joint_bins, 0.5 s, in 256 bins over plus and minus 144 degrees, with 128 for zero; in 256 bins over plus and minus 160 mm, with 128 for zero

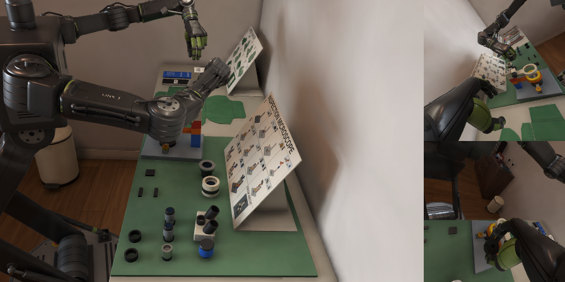R joints 78 22 -76 75 113 -86 -73, 461 -31 207, -2 -1 -100, -58 82 0, 30, tips 15 24 124, 24 69 125, 6 69 125, -10 42 56, -22 42 51. L joints 87 44 -70 50 123 -92 -75, 569 291 312, 1 -18 -98, -9 98 -18, 51, tips 15 -14 124, 24 -80 125, 6 -80 125, -10 -41 66, -21 -39 59. Torso joints 437. Base. Camera 209 -1028 778, 28 79 -54, 95 -30 6

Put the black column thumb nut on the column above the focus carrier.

133 112 128 103 128 127 128 39 128 128 128 128 128 128 128 128 128 128 128 128 128 128 128 128 128 128 128 128 128 128 135 128 128 128 128 128 128 128 128 128 128 128 128 128 128 128 128 128 128 128
